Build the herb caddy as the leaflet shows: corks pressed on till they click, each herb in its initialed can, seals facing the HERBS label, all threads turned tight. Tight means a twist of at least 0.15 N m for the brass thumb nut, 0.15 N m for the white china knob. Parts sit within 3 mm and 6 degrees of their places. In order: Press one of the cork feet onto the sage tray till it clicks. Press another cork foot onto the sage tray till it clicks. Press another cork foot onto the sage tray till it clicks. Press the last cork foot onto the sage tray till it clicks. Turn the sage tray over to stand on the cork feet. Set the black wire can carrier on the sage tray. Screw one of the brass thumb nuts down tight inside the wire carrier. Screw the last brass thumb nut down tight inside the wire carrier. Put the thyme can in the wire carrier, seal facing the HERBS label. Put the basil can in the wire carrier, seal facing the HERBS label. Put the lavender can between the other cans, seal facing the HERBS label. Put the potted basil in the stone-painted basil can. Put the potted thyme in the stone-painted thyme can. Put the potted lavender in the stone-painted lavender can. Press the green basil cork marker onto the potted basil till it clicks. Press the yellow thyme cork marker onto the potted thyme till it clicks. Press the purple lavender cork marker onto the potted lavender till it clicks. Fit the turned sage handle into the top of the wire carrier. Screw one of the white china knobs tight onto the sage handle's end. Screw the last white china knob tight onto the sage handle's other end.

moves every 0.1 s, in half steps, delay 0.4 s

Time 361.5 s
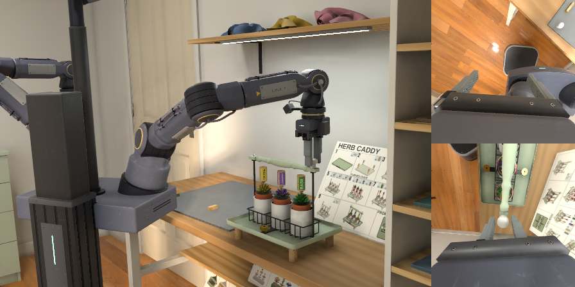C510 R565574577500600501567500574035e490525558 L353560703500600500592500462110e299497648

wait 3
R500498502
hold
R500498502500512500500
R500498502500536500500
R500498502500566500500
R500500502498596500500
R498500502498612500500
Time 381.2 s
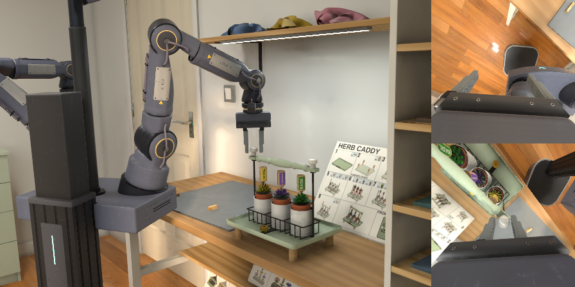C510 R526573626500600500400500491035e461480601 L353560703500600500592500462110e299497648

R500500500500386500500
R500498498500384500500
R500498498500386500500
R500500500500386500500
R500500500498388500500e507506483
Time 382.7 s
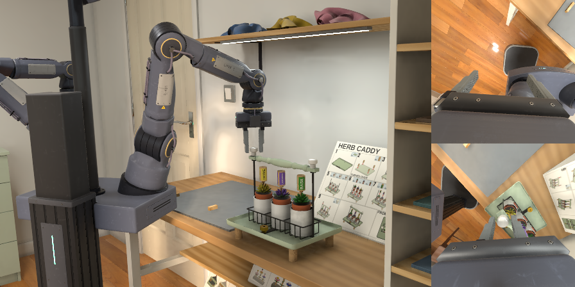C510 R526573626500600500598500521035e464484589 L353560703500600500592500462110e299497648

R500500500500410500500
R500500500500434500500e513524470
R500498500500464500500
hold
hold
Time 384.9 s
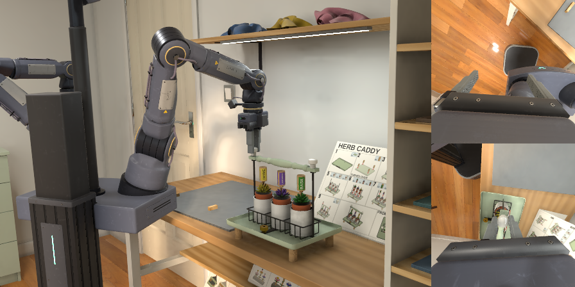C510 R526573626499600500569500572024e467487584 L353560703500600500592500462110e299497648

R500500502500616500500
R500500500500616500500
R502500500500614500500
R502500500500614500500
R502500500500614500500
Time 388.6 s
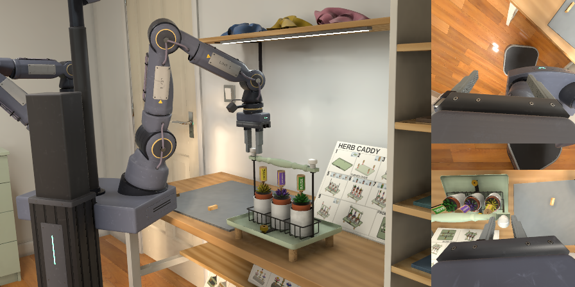C510 R526574626500600500427500568035e461479603 L353560703500600500592500462110e299497648

R500498498500384500500
R500498500500386500500
R500500500500384500500
R500500500500386500500
R500500500500386500500
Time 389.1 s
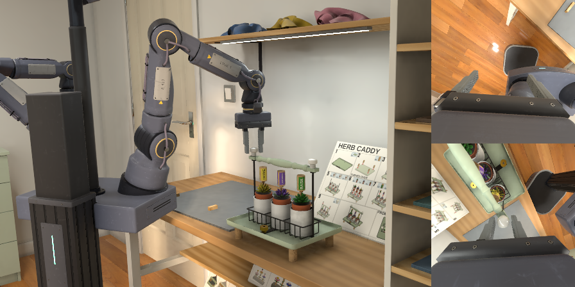C510 R526574626500600500405500469035e461480600 L353560703500600500592500462110e299497648

R500500500500384500500
R500500500500384500500
R500498500500386500500e505508481
R500498500500386500500
R500500498500384500500
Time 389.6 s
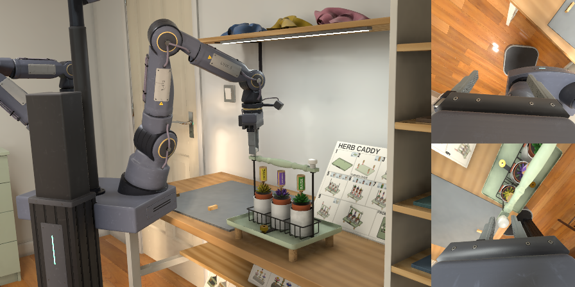C510 R526574626501600500482500402035e462480597 L353560703500600500592500462110e299497648

R498500500500386500500
R498500500500384500500
R500498500500386498500
R500498500500386498500
R498500498500388500500e512516472
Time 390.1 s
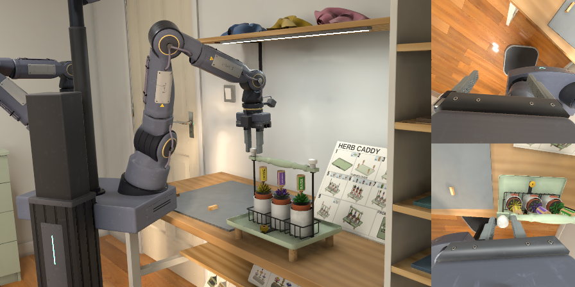C510 R526574626500600501579501439035e463482593 L353560703500600500592500462110e299497648

R500500500500384500500
R500500500500384500500
R500498500500386500500
R500498500500398500500e518526463
R500500500500422498500
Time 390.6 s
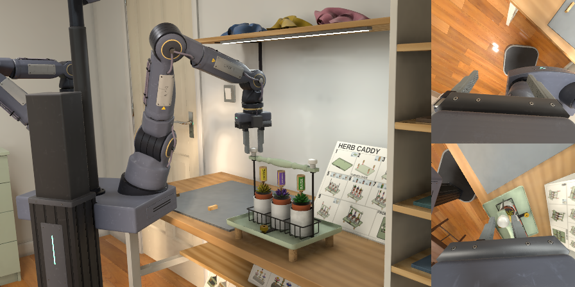C510 R526574626500600501591500540035e465485587 L353560703500600500592500462110e299497648

R500500500500452498500
R500500500500480500500
hold
R498498500500500500500
hold
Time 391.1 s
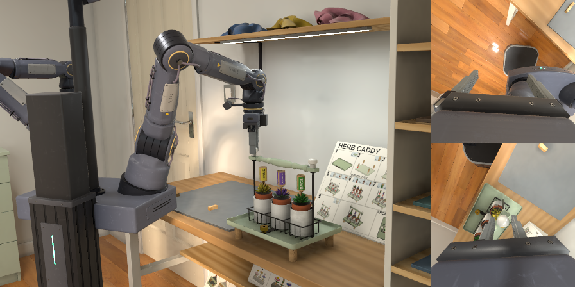C510 R526574626500600500518500598035e469491578 L353560703500600500592500462110e299497648

hold
R500500500500500500465
hold
hold
hold
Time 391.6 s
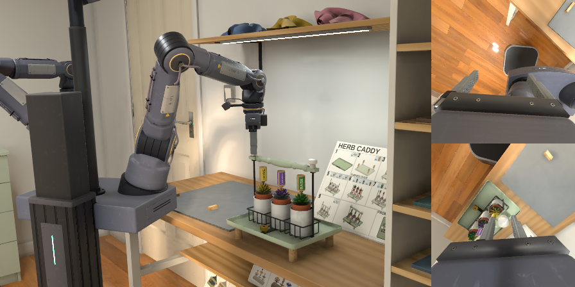C510 R526574626500600500509500600035e470492577 L353560703500600500592500462110e299497648

hold
hold
R500500500500514500500
R500500500500536500500
R500500500500564500500
R500500500500592500500
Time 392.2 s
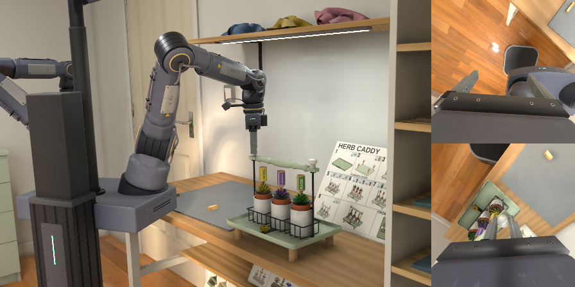C510 R526574626500600500509500600024e470492577 L353560703500600500592500462110e299497648

R500500500500608500500
R500500500500612500500
R500500500500614500500
R500500500500614500500
R500500500500614500500
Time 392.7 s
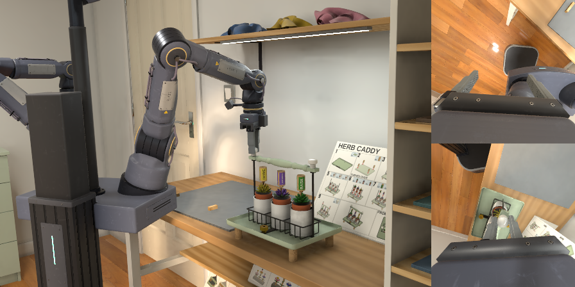C510 R526574626500600500553500585024e467488582 L353560703500600500592500462110e299497648

R500500502500616500500
R500500502500614500500
R502500502500614500500
R502500500500614500500
R502500500500616500500
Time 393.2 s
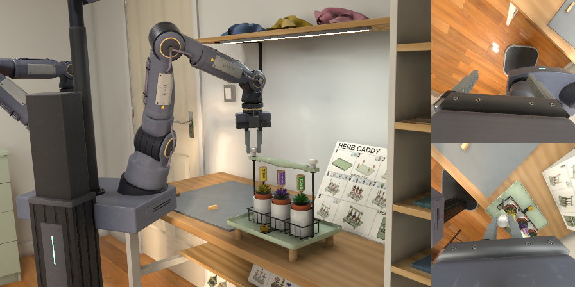C510 R526574626500600500600500493024e464483591 L353560703500600500592500462110e299497648

R502500500500614500500
R502500500500618500500
R502500498500616500500
R502500498500614500500
R502500498500616500500
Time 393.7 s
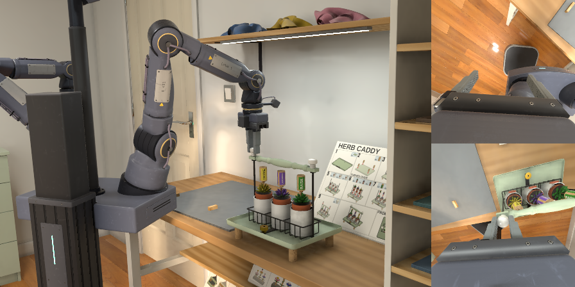C510 R526574626500600500542500409024e462481596 L353560703500600500592500462110e299497648

R502500498500616500500
R502500498500618500500
R502500498500616500500
R501500496500616500500
R499500496500616500500
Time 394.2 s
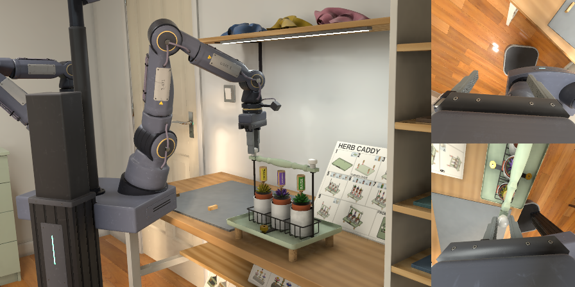C510 R526574626500600500439500420024e462480599 L353560703500600500592500462110e299497648

R499500496500616500500
R499500496500618500500
R499500496500602500500
R500500498500580500500
R500500498500548500500
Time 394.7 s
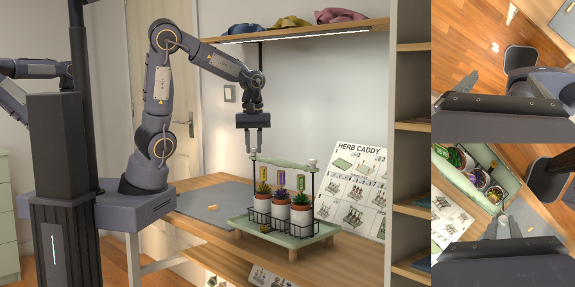C510 R526574626500600500401500516024e461479602 L353560704500600500592500462110e299497648

R500500498500522500500
hold
hold
R500500498500498500511
hold
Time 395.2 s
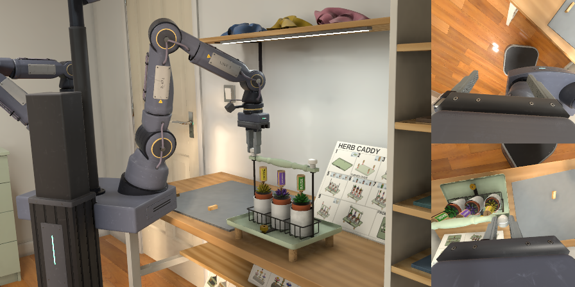C510 R526574626500600500445500584024e461479604 L353560703500600500592500462110e299497648

hold
hold
hold
hold
R498498500500496500500
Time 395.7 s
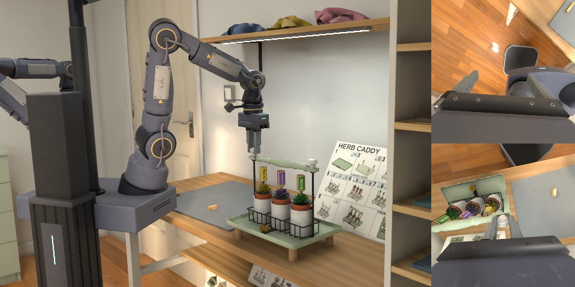C510 R526574626500600500447500585028e461479604 L353560703500600500592500462110e299497648

R498498500500476500500
R500500500500452500500
R500500500500422500500
R500500500500396500500
R500500498500386500500e502504486
R500500498500386500500
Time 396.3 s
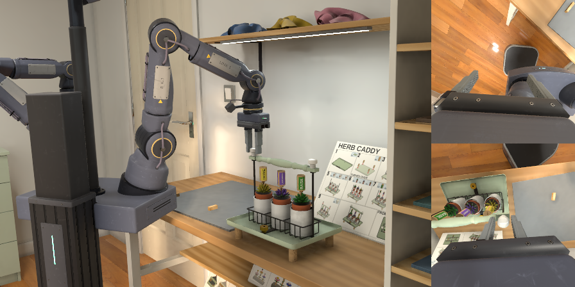C510 R526574626500600500437500578035e461479603 L353560703500600500592500462110e299497648

R500498500500386500500
R500498500500388500500
R500500500500384500500
R500500500500386500500
R498498500500386500500
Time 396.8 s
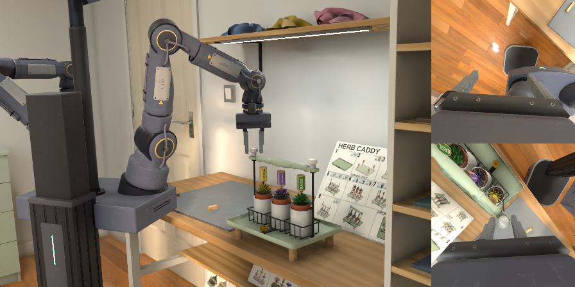C510 R526574626500600500400500491035e461480601 L353560703500600500592500462110e299497648

R498498500500384500500
R500500500500384500500
R500500500500384500500
R500500500500386500500
R500500500500386500500
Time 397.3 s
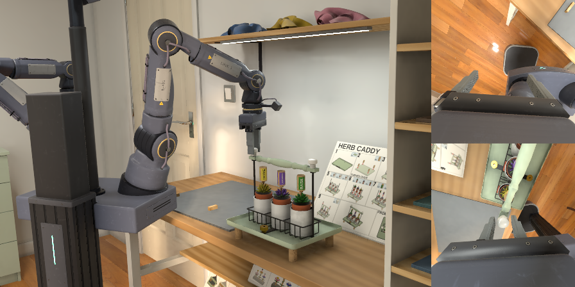C510 R526574626500600500461500408035e462480599 L353560703500600500592500462110e299497648

R500498500500386500500e505508479
R500498498500384500500
R500500498500386500500
R500500500500386500500
R498500502500384500500
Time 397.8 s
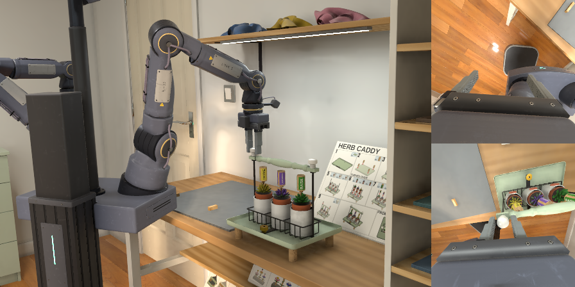C510 R526574626500600500564500423035e463481596 L353560703500600500592500462110e299497648

R498498500500386500500
R500498498500384500500e511516466
R500500500500384498500
R500500500500386500500
R500500500500390500500
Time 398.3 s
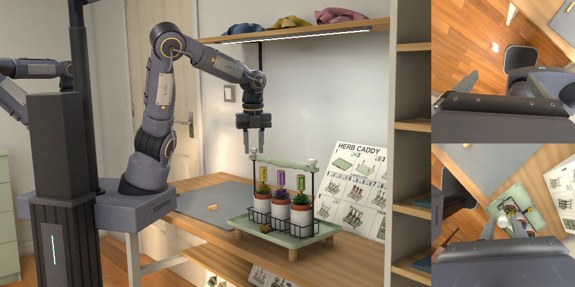C510 R526574626499600500598501520035e464484590 L353560703500600500592500462110e299497648

R500500500500410500500
R498500500500434500500
R498498500500464500500
R500498500
hold
